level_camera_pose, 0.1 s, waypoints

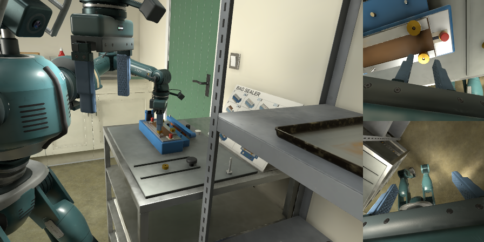R -116 98 408, 0 100 0, -21 0 -98, 110. L -74 363 1020, -1 100 1, -5 1 -100, 40. Base. Camera 481, 2 31 95, 100 -5 0
R471524352500600500479500402110 L482591505499600501495501400040 B500500500

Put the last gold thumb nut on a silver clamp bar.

L481591505499600501533501405040
